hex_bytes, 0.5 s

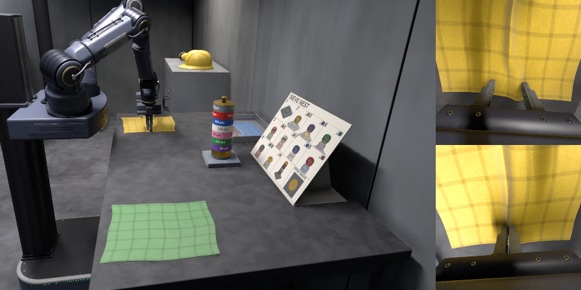R -306 539 1542, 0 100 0, 97 0 24, 3. L -351 531 1722, 0 100 0, -97 0 -24, 50. Base. Camera 552, 2 37 93, 100 -5 0

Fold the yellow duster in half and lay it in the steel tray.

800800800800800800FFF7FF81F8408008008008C3800800800
